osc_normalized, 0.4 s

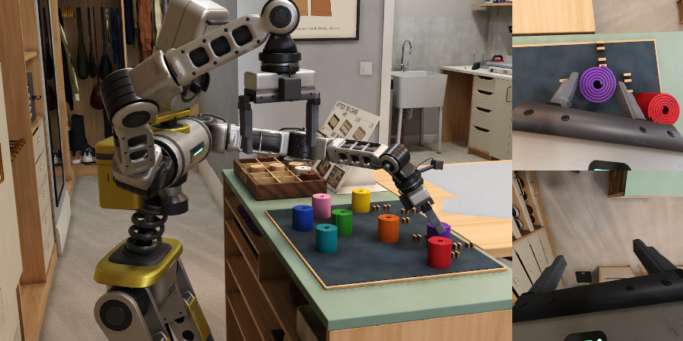R 378 -413 390, 0 0 -100, 81 59 0, 110. L 705 140 73, 55 6 -83, 11 -99 0, 61. Base. Camera 532 -1431 602, -18 95 -24, 98 19 -1

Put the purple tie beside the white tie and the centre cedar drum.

[0.000, 0.000, 0.000, 0.000, 0.000, 0.000, -1.00, -0.001, 0.000, 0.046, 0.000, 0.000, 0.000, 0.00, 0.000, 0.000, 0.000]
